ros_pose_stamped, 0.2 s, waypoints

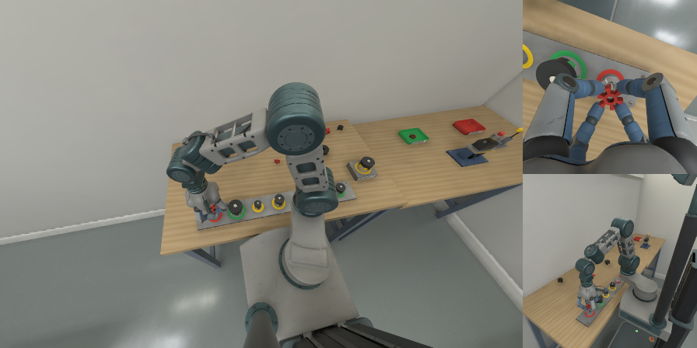R 299 276 76, -3 -1 -100, 46 89 -2, 31, tips 0 -26 156, 28 0 157, 0 24 157, -26 0 157. Base. Head -12 56. Camera 9 148 686, 54 -12 -83, -21 -98 0
pose: {position: {x: 0.2986, y: 0.2756, z: 0.0761}, orientation: {x: -0.239, y: -0.971, z: 0.008, w: 0.011}}
gripper: {position: 0.0309}
thumb: {thumb_x: 0.0000, thumb_y: -0.0256, thumb_z: 0.1563}
index: {index_x: 0.0277, index_y: 0.0000, index_z: 0.1567}
middle: {middle_x: 0.0000, middle_y: 0.0243, middle_z: 0.1566}
ring: {ring_x: -0.0258, ring_y: 0.0000, ring_z: 0.1569}
base: {forward: 0.0000, left: 0.0000, turn_left: 0.000}
head: {pan: -0.215, tilt: 0.979}

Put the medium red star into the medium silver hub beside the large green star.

pose: {position: {x: 0.2975, y: 0.2759, z: 0.0714}, orientation: {x: -0.239, y: -0.971, z: 0.008, w: 0.012}}
gripper: {position: 0.0160}
thumb: {thumb_x: 0.0000, thumb_y: -0.0191, thumb_z: 0.1538}
index: {index_x: 0.0148, index_y: 0.0000, index_z: 0.1519}
middle: {middle_x: 0.0000, middle_y: 0.0130, middle_z: 0.1520}
ring: {ring_x: -0.0135, ring_y: 0.0000, ring_z: 0.1521}
head: {pan: -0.212, tilt: 0.976}
